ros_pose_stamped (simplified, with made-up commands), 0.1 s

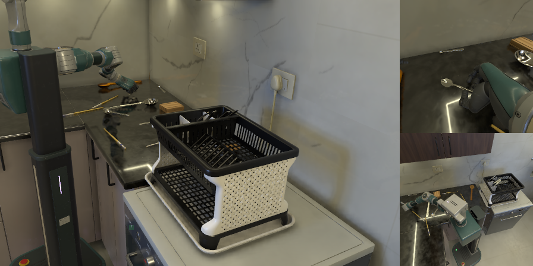R 442 -767 18, 36 -46 -81, -80 -61 -1, 11, tips 18 29 106, 18 65 108, 6 43 74, -10 40 66, -21 39 60. Base. Camera -1463 534 761, 64 -65 -41, -70 -71 4
pose: {position: {x: 0.4425, y: -0.7673, z: 0.0181}, orientation: {x: 0.853, y: -0.424, z: 0.276, w: 0.130}}
gripper: {position: 0.0105}
thumb: {thumb_x: 0.0176, thumb_y: 0.0288, thumb_z: 0.1063}
index: {index_x: 0.0176, index_y: 0.0653, index_z: 0.1079}
middle: {middle_x: 0.0064, middle_y: 0.0433, middle_z: 0.0737}
ring: {ring_x: -0.0096, ring_y: 0.0401, ring_z: 0.0656}
little: {little_x: -0.0209, little_y: 0.0389, little_z: 0.0597}
base: {forward: 0.0000, left: 0.0000, turn_left: 0.000}

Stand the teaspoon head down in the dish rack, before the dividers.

pose: {position: {x: 0.4425, y: -0.7670, z: 0.0158}, orientation: {x: 0.851, y: -0.428, z: 0.275, w: 0.131}}
gripper: {position: 0.0107}
thumb: {thumb_x: 0.0178, thumb_y: 0.0287, thumb_z: 0.1064}
index: {index_x: 0.0172, index_y: 0.0650, index_z: 0.1078}
middle: {middle_x: 0.0064, middle_y: 0.0433, middle_z: 0.0738}
little: {little_x: -0.0215, little_y: 0.0390, little_z: 0.0590}
base: {forward: 0.0001, left: 0.0000, turn_left: 0.000}
